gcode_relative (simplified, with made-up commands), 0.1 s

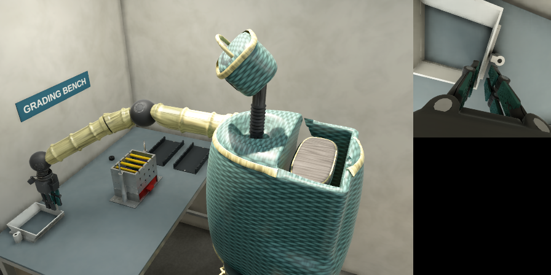R 945 105 67, 1 0 -100, 5 -100 0, 22. Base. Camera -201 869 1084, 38 -78 -50, -90 -43 -1

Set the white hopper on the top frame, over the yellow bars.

G91 G1 X-1.3 Y-0.5 Z-7.4
